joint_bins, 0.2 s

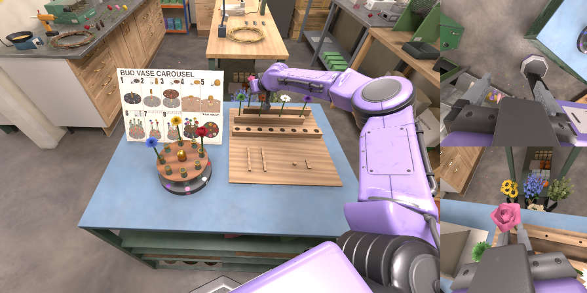R joints 113 45 40 64 -68 -30 30, 744 -444 149, 70 -5 -71, -8 -100 -1, 18. L joints 161 -17 -59 90 63 -115 -18, 374 453 443, 0 0 -100, 0 -100 0, 94. Torso joints 823. Base. Head -23 50. Camera 121 -30 635, 60 -25 -76, -38 -92 0

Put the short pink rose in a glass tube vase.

125 126 129 124 131 129 124 49 129 128 128 129 128 128 127 255 128 128 128 128 128 128
